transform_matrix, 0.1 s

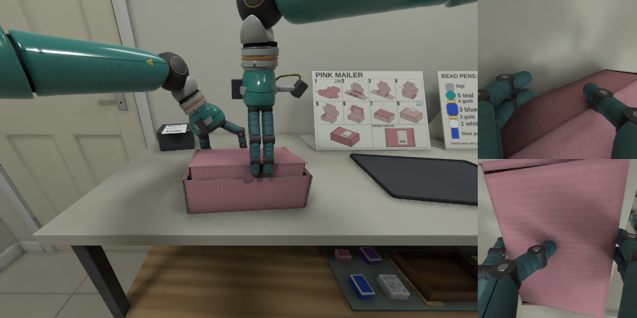R 527 -35 924, 9 -1 -100, -99 -6 -9, 64, tips 0 -10 146, 12 70 147, -12 71 146. L 626 19 870, 14 -51 -85, -17 -85 49, 60, tips 0 39 146, 12 -38 147, -12 -38 147. Base. Head 0 25. Camera 199 0 1054, 91 0 -42, 0 -100 0
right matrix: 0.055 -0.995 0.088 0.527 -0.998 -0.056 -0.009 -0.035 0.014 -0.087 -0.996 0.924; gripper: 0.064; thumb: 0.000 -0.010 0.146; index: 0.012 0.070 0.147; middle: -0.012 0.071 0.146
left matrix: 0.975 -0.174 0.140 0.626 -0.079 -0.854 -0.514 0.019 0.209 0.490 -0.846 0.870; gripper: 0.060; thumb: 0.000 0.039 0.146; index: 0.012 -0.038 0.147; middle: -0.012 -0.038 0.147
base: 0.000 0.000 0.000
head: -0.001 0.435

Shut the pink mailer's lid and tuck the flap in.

right matrix: 0.058 -0.996 0.074 0.526 -0.998 -0.059 -0.014 -0.035 0.018 -0.073 -0.997 0.919; gripper: 0.049; thumb: 0.000 0.000 0.142; index: 0.012 0.059 0.150; middle: -0.012 0.062 0.149
left matrix: 0.975 -0.174 0.140 0.627 -0.079 -0.854 -0.514 0.019 0.209 0.490 -0.846 0.870; index: 0.012 -0.037 0.146
